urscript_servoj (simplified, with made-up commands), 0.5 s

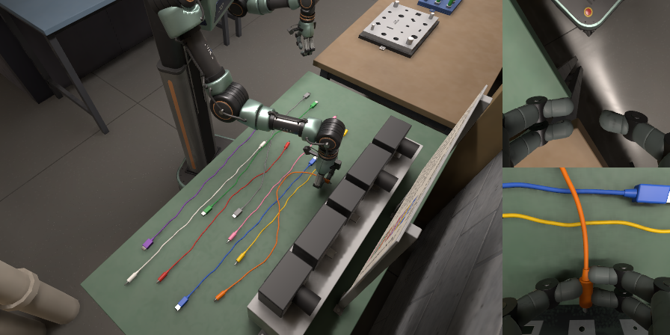R joints 24 9 70 9 -89 -78, 563 -308 28, 8 0 -100, 27 96 3, 4, tips 0 -12 128, 12 9 130, -12 11 131. L joints -13 15 125 16 -111 -40, 333 280 90, 0 0 -100, -64 77 0, 23, tips 0 21 129, 12 -19 130, -12 -19 130. Torso joints 798. Base. Camera 541 -941 954, -20 53 -82, 94 33 -2
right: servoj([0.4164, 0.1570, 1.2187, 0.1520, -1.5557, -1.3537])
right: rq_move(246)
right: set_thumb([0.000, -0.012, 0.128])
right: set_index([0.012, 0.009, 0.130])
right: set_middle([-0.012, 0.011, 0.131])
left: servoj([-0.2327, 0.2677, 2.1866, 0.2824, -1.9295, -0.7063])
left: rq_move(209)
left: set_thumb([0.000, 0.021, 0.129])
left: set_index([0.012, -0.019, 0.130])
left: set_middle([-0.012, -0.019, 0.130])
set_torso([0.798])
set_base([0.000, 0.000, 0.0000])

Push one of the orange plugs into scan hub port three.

right: servoj([0.4913, 0.1645, 1.1025, 0.1577, -1.5413, -1.3597])
right: rq_move(255)
right: set_thumb([0.000, 0.001, 0.121])
right: set_index([0.012, -0.002, 0.124])
right: set_middle([-0.012, -0.001, 0.124])
left: rq_move(208)
left: set_index([0.012, -0.020, 0.131])
left: set_middle([-0.012, -0.020, 0.131])
set_base([0.000, 0.000, 0.0002])
